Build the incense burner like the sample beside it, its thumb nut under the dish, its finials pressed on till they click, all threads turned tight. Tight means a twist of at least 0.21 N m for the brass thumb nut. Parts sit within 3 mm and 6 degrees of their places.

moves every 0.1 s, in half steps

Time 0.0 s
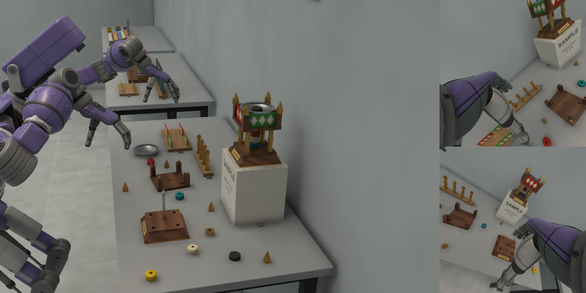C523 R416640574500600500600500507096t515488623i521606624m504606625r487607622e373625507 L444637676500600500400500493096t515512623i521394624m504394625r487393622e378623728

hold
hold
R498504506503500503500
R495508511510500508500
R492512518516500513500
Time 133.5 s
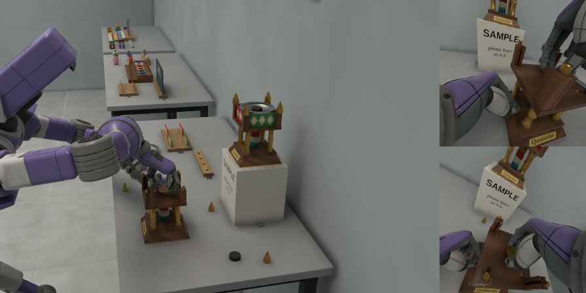C523 R459672563499600501600501495022t515529624i524566625m506565624r490541558e430612489 L455697577518570431403501476000t518459624i517449624m507455564r490457557e369666657

R502500501498608499500 Li500498501m500501504r500501503
R502500501498606499500i499491498r500501499e496480598 Lm500500503r500501503
R503500499500604500500e489478593 Lt496501500i499498501m500500503r500501503
R501500498498606499500e488492586 Li499497501
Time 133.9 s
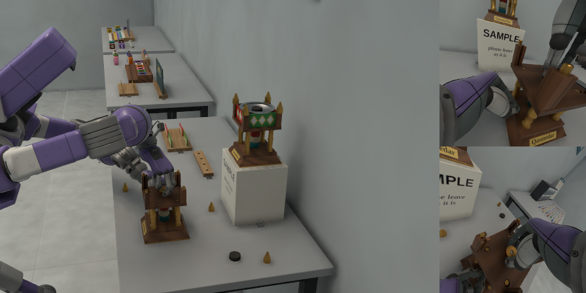C523 R459672563500600501558500418022t515528624i524565625m506565624r490543556e430608510 L455697577518570431403501476000t519460624i517449624m507456569r490459562e369666657

R501500498497606501500e485496578 Lm500500502r500500502
R503500499500606500500e483498571
R503500499500602500500e485506561
R501498498500590500500 Lm500500501r500501501
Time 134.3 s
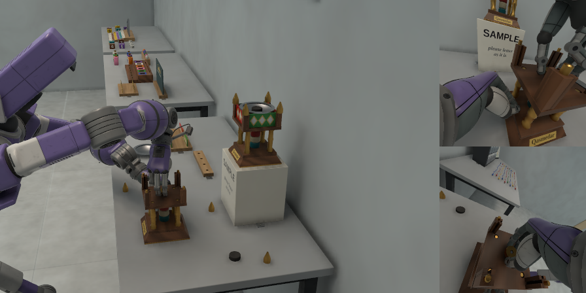C523 R459672563500600500483500401021t515528624i524565625m506565624r490543556e427608526 L455697577518570431403501476000t519460624i517449624m507456571r490459563e369666657

R500498500500552500500
hold
hold
R503500499500500500500t502515496i498493498m500495499
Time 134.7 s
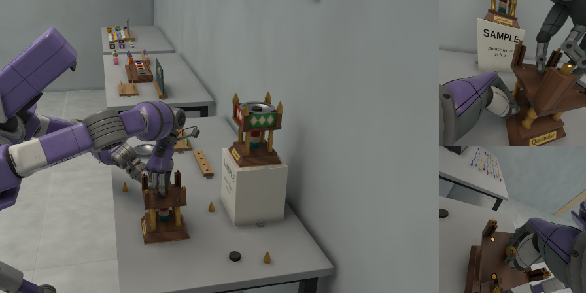C523 R459672563500600500469500405022t515528624i524565625m506564624r490543556e427611528 L455697577518570431403501476000t519460624i517449624m507456572r490460564e369666657

Rt501507498i499497499m500498499
R500500500t500499500i500501500m500500499 Lm500500501
R502500501500490500500t500499500m500501500
R502500501500454500500t500499500i500501500m500502500
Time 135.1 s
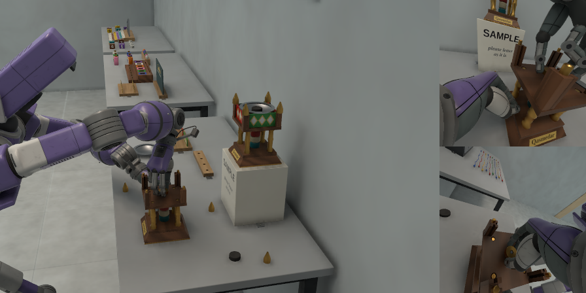C523 R459672563500600500475500403025t515526624i524566626m506566625r490543556e427610528 L455697577518570431403501476000t519460624i517449624m507456572r490460564e369666657

R502500501500418500500t500498500i500502500m500502500e495460470
R502502501500400500500t500496500i500504500m500504500
R502502501500394500500t500497500e496456446
R500500500502394501500m500501500r500499501 L500512500
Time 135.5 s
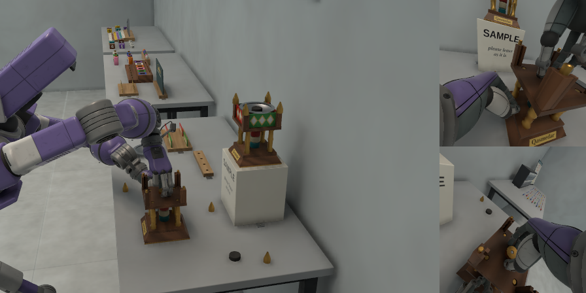C523 R459672563500600500549500413032t515523624i524570626m506570625r490543556e426602520 L455697577518570431403501476000t519460624i517449624m507456572r490460564e369666657

R500500500502396501500m500501500r500499505e508486419 L500514500
R500500500500398500500r500499505
R502502501500398500500m500501501r500499506
R502500501500396500500i499500500r500499505e498502406
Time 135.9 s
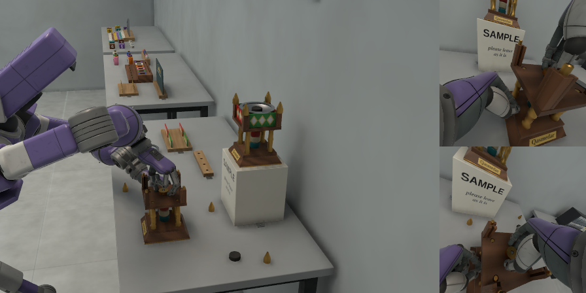C523 R459672563500600500596500473033t515523624i524570626m506571625r490541563e427600501 L455697577518570431403501476000t519460624i517449624m507456572r490460564e369666657

R500500500500396500500r500499504
R500502500499396502500e491516403
R503502499501396503500
R503500499502404501500e488524425
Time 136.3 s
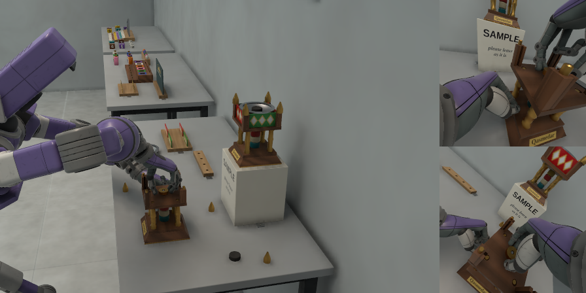C523 R458672563500600499587500549033t515522624i523570626m506571626r490540566e426603481 L455697577518570431403501476000t519460624i517449624m507456572r490460564e369666657

R503502499502412501500
R504502500502420501500
R504502500502422501500
R504500500500426500500e511558485
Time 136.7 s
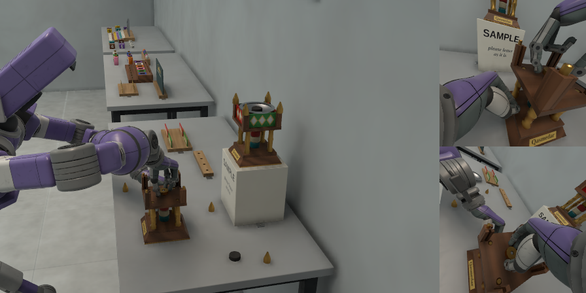C523 R459672563500600500544500590033t515522624i523570626m506571626r490540566e425609472 L455697577518570431403501476000t519460624i517449624m507456572r490460564e369665657

R504502502500420500500e522592499
R503502499499414502500e525602517
R503502497500428500500
R500502500500462500500
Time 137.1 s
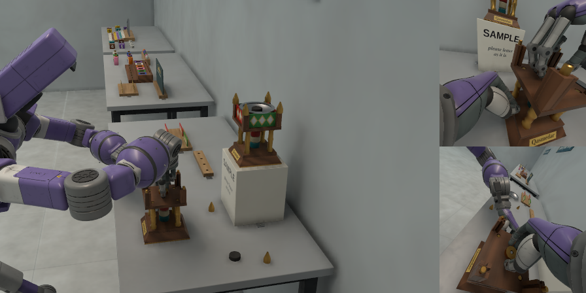C523 R459672563500600500490500600033t515522624i523570626m506571626r490540566e429627474 L455697577518570431403501476000t519461624i517449624m507456572r490460564e369666657

R501500503501490498500
hold
R502502501500500500500
hold
Rt500505500i500495500m500495500
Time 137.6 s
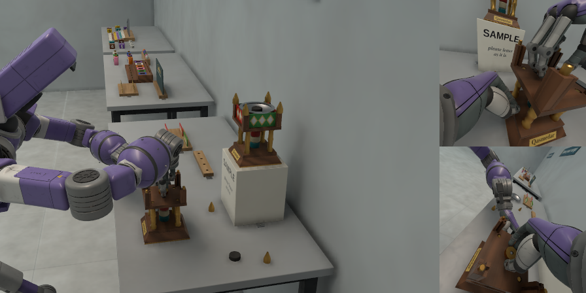C523 R459672563500600500489500599033t515523624i523570626m506571626r490540566e429628475 L455697577518570431403501476000t519460624i517449624m507456572r490460564e369666657

R501500498
R502500496t500505500i500494500m500494500
Rt500499500i500494500m500494500
R502502501500518500500t500502499i500498499m500498499
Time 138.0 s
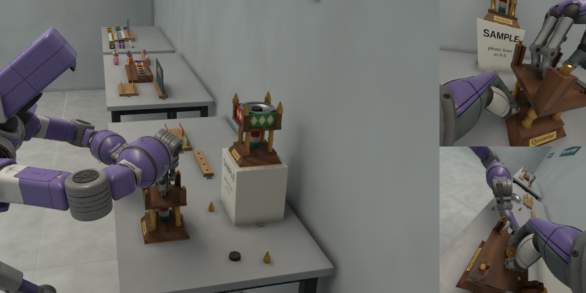C523 R459672563500600500490500600025t515525625i524565626m506565626r490540566e429628475 L455697577518570431403501476000t519460624i517449624m507456572r490460564e369666657

R503502499498554499500t501509498i499496498m500496498r500500499
R503502497498580499500t502517496i499495498m500495497r500500497
R501500498500588500500t502518496i499492498m500492497
R500500500502588501500i499491498m500491497r500500497
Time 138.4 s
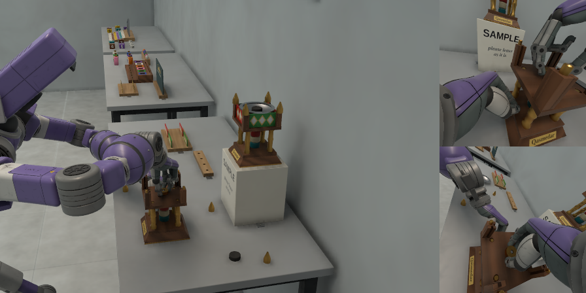C523 R459672563500600499547501588022t515528624i524565625m506566626r490540563e427622470 L455697577518570431403501476000t519460624i517449624m507456572r490460564e369666657

R502500501502590501500m500490496r500500497e505496513
R502500501500596500500
R502500501500602500500t502515496m499490496r500500497
R502500501500604500500e521480574
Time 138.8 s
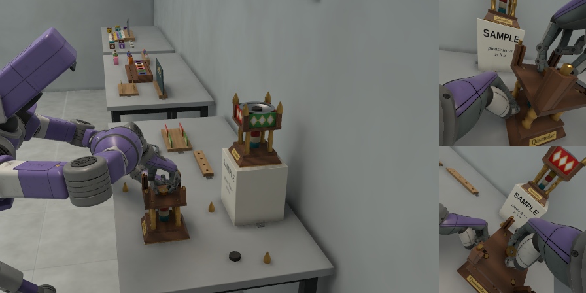C523 R459672563500600500594500535022t515528624i524565626m506566625r490540559e429620476 L455697577518570431403501476000t519460624i517449624m507456572r490460564e369666657

R502500501500604500500i498491497r500501497
R503500499500606500500e514472595
R503500499498606499500
R500500500498604499500t502516495r500501499e501474600
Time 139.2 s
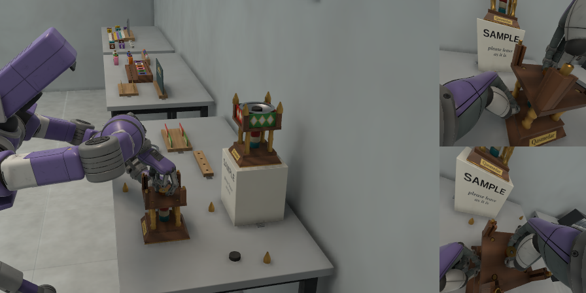C523 R459672563500600500591500458022t515528624i524564625m506565625r490541557e432616496 L455697577518570431403501476000t519460624i517449624m507456572r490460564e369666657

R500500500500606500500e489454599
R501500498498606499500e482458594
R501500498497604501500e481474587
R501500498499606502500e480484578
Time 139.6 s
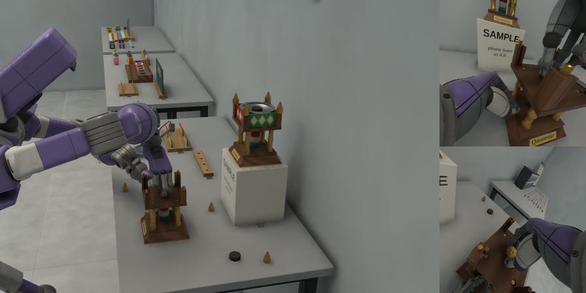C523 R459672563500600500533500406022t515527624i524564625m506565625r490542556e429608516 L455697577518570431403501476000t519461624i517449624m507456572r490460564e369666657

R500500500500604500500e484500565
R500500500500604500500e488512555
R500500500500574500500
R500498500500534500500
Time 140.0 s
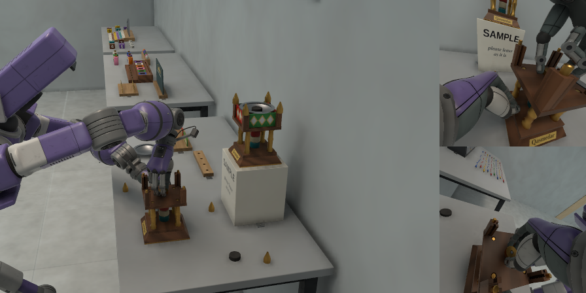C523 R459673563500600500471500404022t515527624i524564625m506565625r490542556e427610528 L455697577518570431403501476000t519461624i517449624m507456572r490460564e369665657

Rt501514496i499494498m500494497r500501499
R500500500500500500500t501516495i499493498m500493497
Rt501517495i499492498m500492497
Ri499493498
Rt500508498i499496499m500496499
Rt500499500i499500500m499500500
R502500501t500499500i500501500m500501500
Rt500499500i500502500m500502500
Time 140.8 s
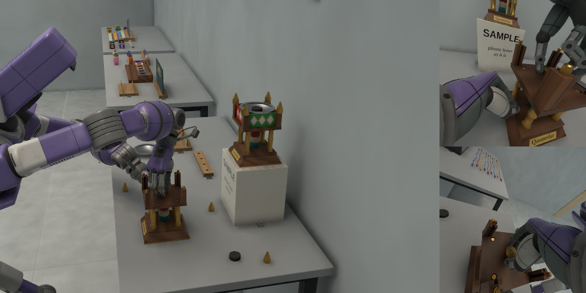C523 R459672563500600500469500405025t515525624i524565625m506566626r490543555e427610528 L455697577518570431403501476000t519460624i517449624m507456572r490460564e369665657

R501502503500472500500t500498500i500502500m500502500
R502502501500430500500t500497500i500503500m500503500e494464478
R502500501500404500500
R500500500500396500500t500499500
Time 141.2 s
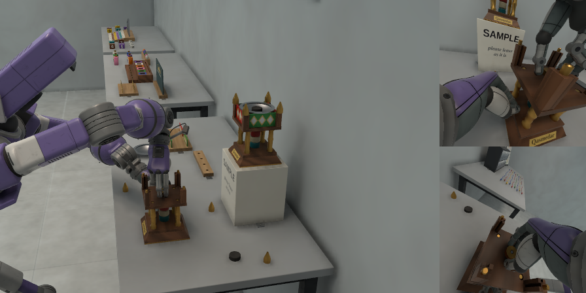C523 R459673563500600500513500401031t515523624i524569625m506569626r490543555e426604524 L455697577518570431403501476000t519460624i517449624m507456572r490460564e369666657

R502500501500394500500i500502500m500501500r500498504
R502500501502394501500m500501500r500497506e506480424
R500500500502398501500r500498508
R500500500500398500500
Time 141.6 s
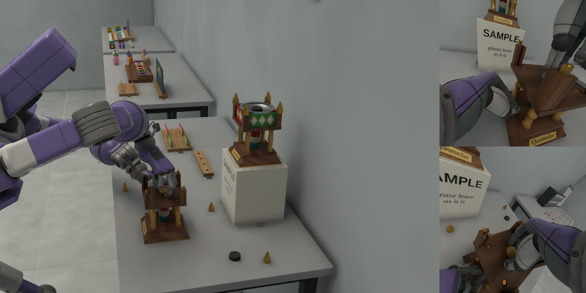C523 R459672563500600500580500441033t515523624i524570625m506570626r490540562e427599508 L455697577518570431403501476000t519460624i517449624m507456572r490460564e369666657

R502500501500398500500r500500504
R502502501499396502500
R501502498500396500500e500534398
R501502498502396501500
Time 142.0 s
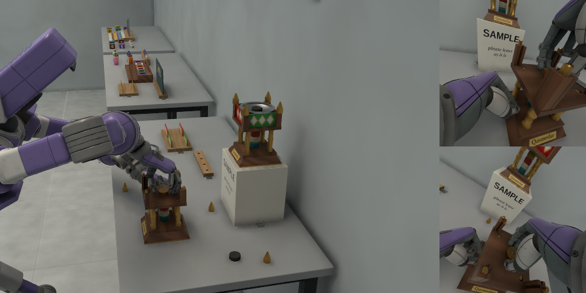C523 R459672563500600499599500516033t515523624i524571625m506570626r490540565e427603487 L455697577518570431403501476000t519460624i517449624m507456572r490460564e369666657

R503502499502402501500
R503502499502408501500e489528439
R503502499499414502500
R504502500499420502500
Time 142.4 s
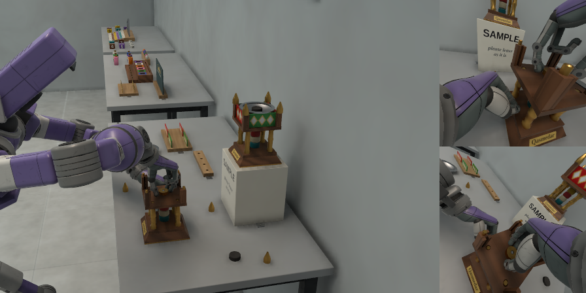C523 R458672563500600499564500577033t515523624i524571625m506570626r490540566e425609473 L455697577518570431403501476000t519460624i517449624m507456572r490460564e369666657

R504502500502424501500
R504502500502418501500e516576494
R502502501500414500500e522594514 Le502504496
R503502499500420500500
